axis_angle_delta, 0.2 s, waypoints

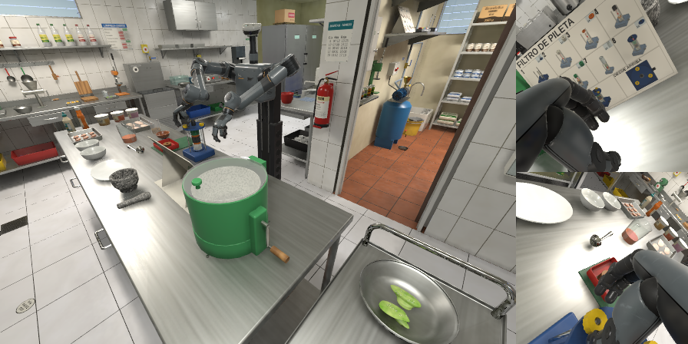R 652 -32 235, -1 0 -100, 43 -90 -1, 45, tips 10 12 123, 26 73 125, 6 73 124, -13 40 67. L 572 251 197, 0 -1 -100, -98 -17 0, 40, tips 17 -19 123, 26 -75 125, 6 -75 124, -13 -40 66. Base. Camera 1233 1224 656, -60 -62 -51, -70 71 -3

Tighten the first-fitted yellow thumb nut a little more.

right position: 1.6 1.2 -0.1; rotation: -0.28 -0.65 -0.71 0.6; gripper: 3.4; thumb: 0.9 1.1 0.0; index: 0.0 0.0 0.0; middle: 0.0 0.0 0.0; ring: 0.0 0.0 0.0
left position: 0.3 0.1 -0.2; rotation: -0.37 0.93 0.02 0.2; gripper: 4.1; thumb: 0.1 -0.1 0.0; index: 0.0 0.1 0.0; middle: 0.0 0.0 0.0; ring: 0.0 0.0 0.0
base: 0.0 0.0 0.1
